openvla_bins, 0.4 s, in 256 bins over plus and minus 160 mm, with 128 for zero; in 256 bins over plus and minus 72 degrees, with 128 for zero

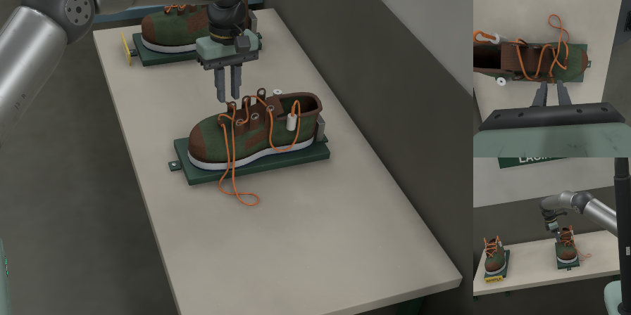R -17 -126 1310, 1 82 57, -91 24 -34, 19. Camera 932, 5 -73 -68

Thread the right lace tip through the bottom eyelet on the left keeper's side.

127 136 134 130 126 127 45
